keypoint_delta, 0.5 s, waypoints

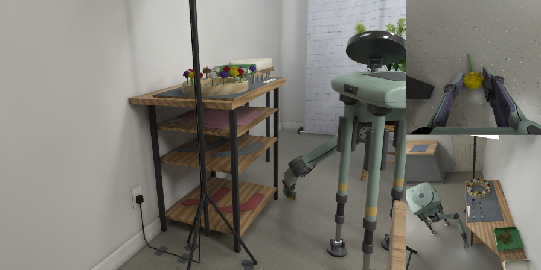R 550 1100 2151, 22 72 66, 95 0 -32, 39. Base. Camera 1130, -2 28 96, 100 6 0

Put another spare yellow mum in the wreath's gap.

R499498500510500498494500502 B500500500
